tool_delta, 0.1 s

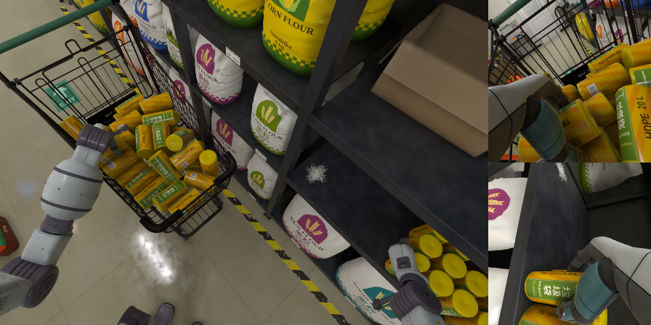R 556 882 82, 67 74 -2, -2 4 100, 51, tips 22 21 153, 30 92 155, 6 91 155. L -535 912 540, -1 100 4, 70 3 -71, 83, tips 21 -7 153, 30 -109 154, 6 -110 154. Base. Camera 1675, 1 89 46, 100 -2 0

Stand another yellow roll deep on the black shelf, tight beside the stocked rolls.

R500500500500500500486t500504499i500498499m500499499 L500500500500500500491t500494500i500506500m500505500 B500500500
